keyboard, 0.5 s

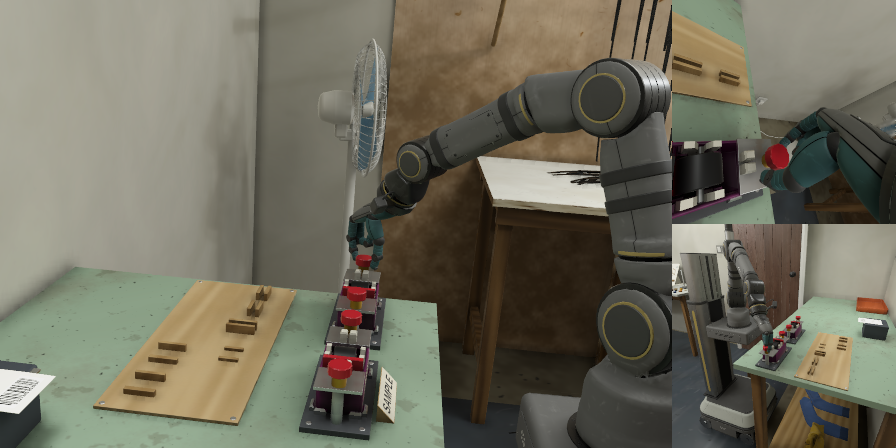R 73 400 1106, 2 100 -1, -61 2 79, 22, tips 13 15 104, 12 63 105, 5 36 62. Base. Camera 485, 2 30 96, 100 -6 0

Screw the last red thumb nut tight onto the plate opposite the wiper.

> r1 q54
